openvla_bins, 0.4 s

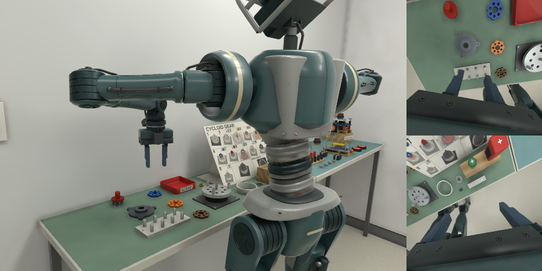R 373 -74 1297, -2 98 20, 87 -8 49, 110. L -165 97 1029, -2 98 19, 93 -5 36, 46. Base. Camera 503, 2 -98 -20

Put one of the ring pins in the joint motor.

128 128 128 128 128 128 255 159 193 136 128 102 123 48 128 128 128
